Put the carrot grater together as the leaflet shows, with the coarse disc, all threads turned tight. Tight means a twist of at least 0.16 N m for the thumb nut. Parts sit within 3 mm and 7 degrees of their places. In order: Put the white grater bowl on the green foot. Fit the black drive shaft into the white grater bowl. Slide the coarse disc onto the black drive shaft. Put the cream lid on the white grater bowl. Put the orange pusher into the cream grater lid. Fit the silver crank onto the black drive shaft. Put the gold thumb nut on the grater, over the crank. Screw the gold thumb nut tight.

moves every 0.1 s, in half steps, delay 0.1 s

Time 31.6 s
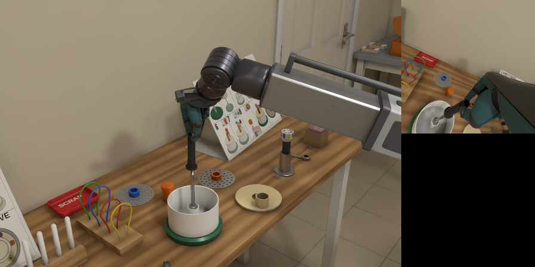C526 R493621488498600501457498590000t516535622i516561622m507533570r492528564l483531556e533578458

R500514503
R500508503
hold
hold
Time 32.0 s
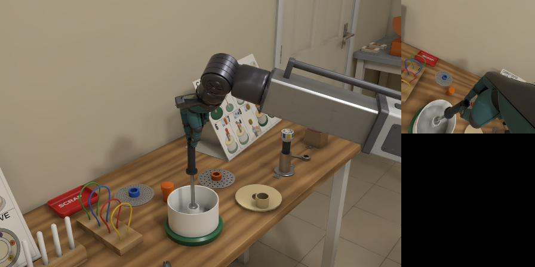C526 R493624488498600501457498590000t516535622i516561622m507533570r492528564l483531556e533580458

R500508503498500499500
R500520503500500497500
R500534503
R500546503
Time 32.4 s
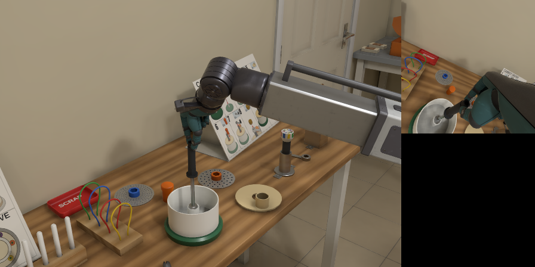C526 R493627488499600501457499590000t516535622i516561622m507533570r492528564l483531556e532582458

R500558503
R500562503
R502564501
R502558501
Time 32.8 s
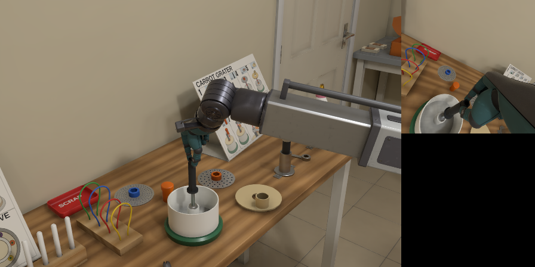C526 R493640488499600501457499590000t516535622i516561622m507533570r492528564l483531556e532592458

R500544503
R500534503
R500522503
R500516503
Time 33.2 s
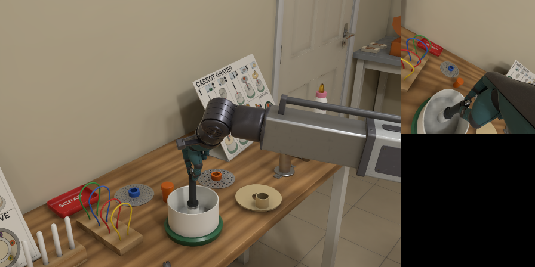C526 R493650488499600501457499590000t516535622i516561622m507533570r492528564l483531556e532601458

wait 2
R500510503
hold
Rt501509497i501490498r500500499
R500508503t500503499i500496499l500500501
Rt500499500i501500500r499500500l500500499
R500506503i500501500r499500500l501500500
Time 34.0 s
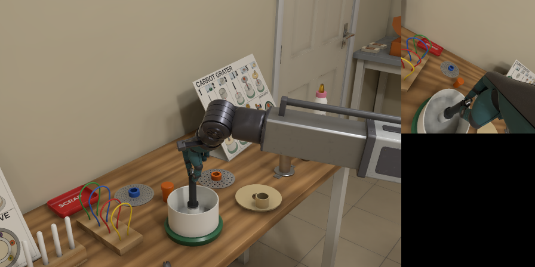C526 R493650488499600501457499590000t515534622i516562622m507533570r492528564l483531556e532602458

R500502503t500499500r500500499l501500500
R500490503i500501500r501500500l500500501
R505478506499500502500t500498500i500502500
R514488524497504508500t500492500i500508500m500500504r500500503l500500502
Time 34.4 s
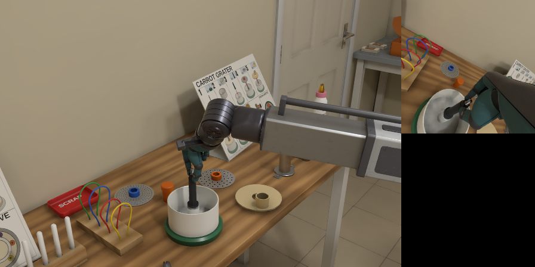C526 R493648489499600501457499590001t515533622i516564623m507533570r492528564l483531556e533600458

R525508547494506511500t500487500i499513500m499501507r499499505l500499506
R535528570492508517500t500486500i499515500m499502512r499502508l500500510
R538544585490512523500t500487500i500514499r499501506l500500506
R539550593490514523500t500490500i500511499m500502505l500502507
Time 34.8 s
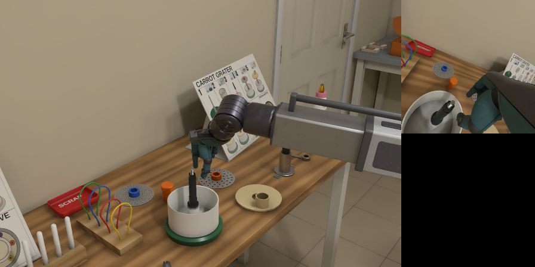C526 R498652500489599496462499592022t515519622i515578623m507534580r492529572l483531563e540603466

R536552598493514522500i500506500m500501503r500501503l500501506
R532550600493514522500i500501500m500502504r500501503l500501506
R529550600493516522500i500498500m500501504r500501502l500501502
R527550602494516521500r500501501l500501502
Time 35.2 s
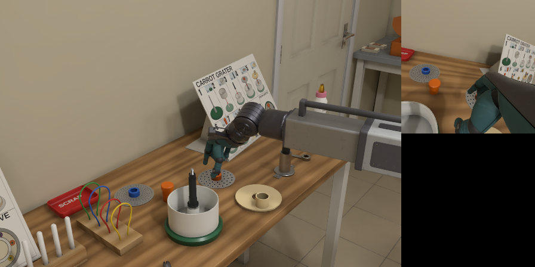C526 R505663520471595492472500596034t515512622i515585623m506536585r491530577l482532569e551614484

R526552604497518520500r500501501
R523552604497518520500
R521550597498516519500
R516540578499512514500
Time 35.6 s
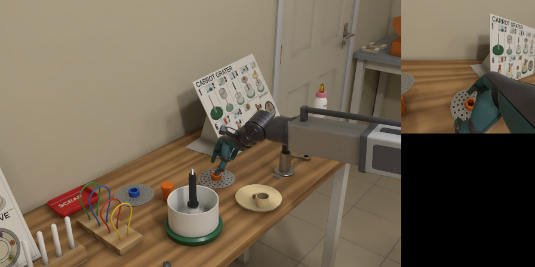C526 R510674543456589493484500599034t515511622i515584623m507536587r491532578l482532570e558626502

R511526551500508510500
R506512528
R501502508500502500500
hold
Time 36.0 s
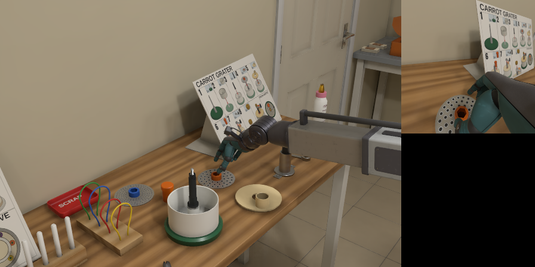C526 R512679552450587495489500599034t515511622i515584623m507536587r491532578l482532570e561634511

hold
R500500500
hold
R498500499
hold
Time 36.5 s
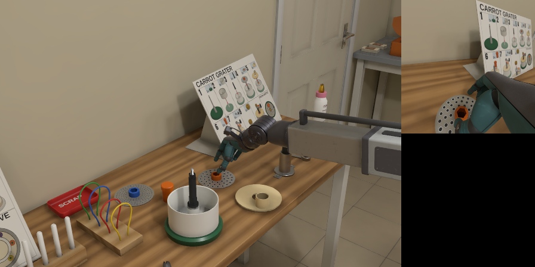C526 R512679552451587495490500599034t515511622i515584623m507536587r491532578l482532570e561633511

hold
hold
R497514498t500503500i500492500
R496528495t500504500
R496534495
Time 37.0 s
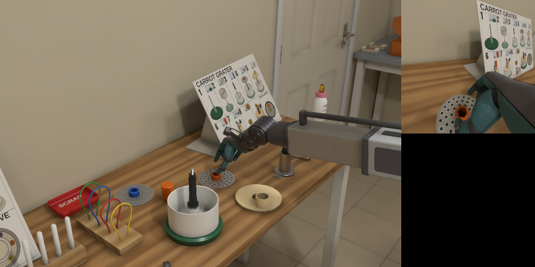C526 R511680552451587495490500599032t515512622i515582623m507536587r491532578l482532570e561634511

R497536498
R497528500t500501500
R500518500
R502510501i500496500r500500499
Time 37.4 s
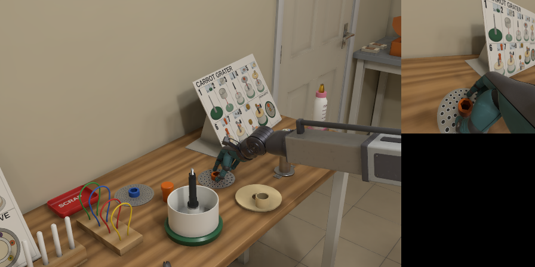C526 R510687551451587495490500599026t515515622i515576623m507536587r491532578l482532570e560640510

Rt500506499i500490500m500499497r500499496l501500498
Rt500512498i501486499m500498496l501499496
Rt500515497i501487498m500498496r500499496l502499496
Rt499499501i499509501m500501503r500500502l500501502
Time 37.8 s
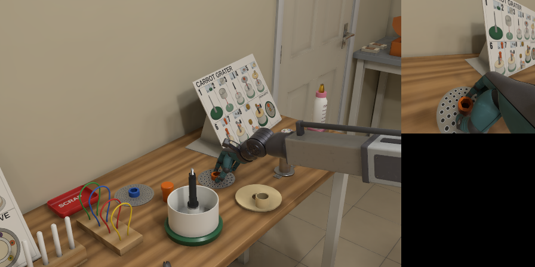C526 R511688551451587495490500599016t516521621i516568623m507535584r492531576l482532568e560641510

Rt499496502i499512501m500501503l500501502
Rt499498501i500505500m500502503l499501504
Rt500507499i501490499m500501500r500500499l500500501
R500504500t500513497i502482498m500499496r500499496l501499497
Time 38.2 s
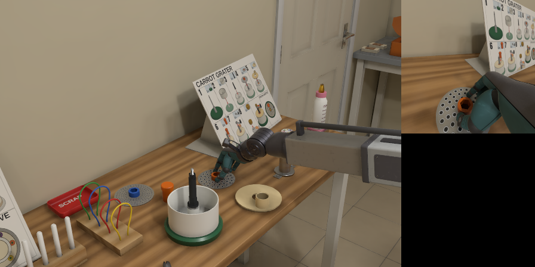C526 R511688551451587495490500599018t516521622i515574623m507536586r492531578l482532569e560641510

Rt501516496i502482497
Rt500512497i501486497m500498496r500499496l502499496
Rt500513497i501485497m500498496r500499496l501500496
Ri502486497m500499496r500499496l501500496
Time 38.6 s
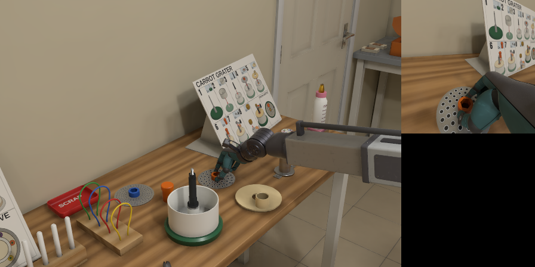C526 R511688551450587495490500599011t516525621i516567623m507535582r492530574l483531566e560641510

Rm500499496r500499496l501499496
R499502502m500499496r500499496l501500496
R499492502m500499496r500499496
R499480502m500499496r500499496l500500498
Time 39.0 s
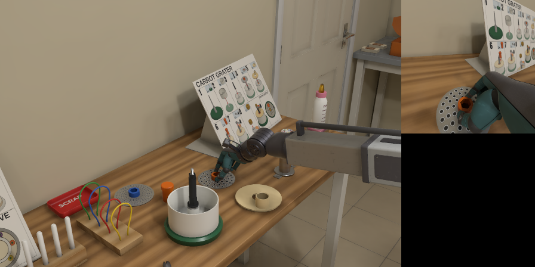C526 R511688551451587495490500599010t516525622i516567623m507533577r492529570l484531560e560641510

R500464500m500499496r500500496l500500498
R502454501
R502466501t501514496m500500497r500500497
hold
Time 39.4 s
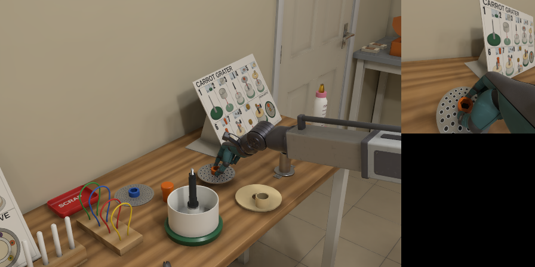C526 R511680551451587495490500599010t516525622i516567623m507532572r492528566l483531557e560634510

R499498502
hold
hold
hold
R497484490
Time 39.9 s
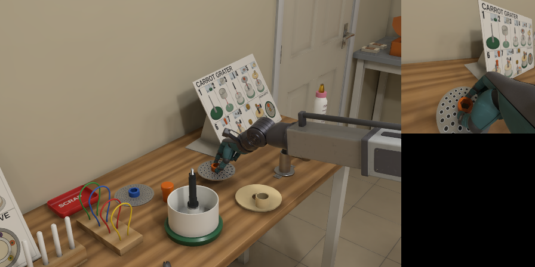C526 R511680551451587495490500599010t516525622i516567623m507532571r492528565l483531556e560634510

R494466475500498500500
R490444454499496502500
R485428438499496502500
R481416430499496502500
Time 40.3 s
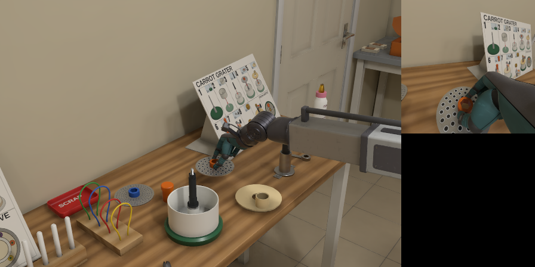C526 R509671543450586494488500599010t516525622i516567623m507532571r492528565l483531556e560628505

R481416430497496500500
R481418427497494500500
R479420426497494500500
R479424423497494500500
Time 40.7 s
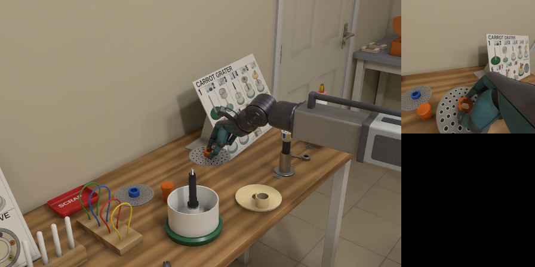C526 R505652527450586491485501599010t516525622i516567623m507532571r492528565l483531556e558612492

R477428419497494500500
R474438412497494500500
R472452405497492500500
R469476403500492500500
